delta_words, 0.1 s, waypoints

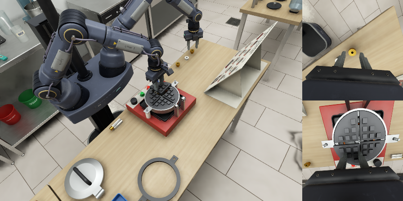R -46 710 657, 1 100 -1, -66 0 -75, 35. L 182 802 1065, 0 100 0, 99 0 17, 44. Base. Camera 1692, -9 78 62, 99 12 0

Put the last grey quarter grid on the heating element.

R down 7 tipaway 0 close 35 L up 1 tipaway 0 B501500500
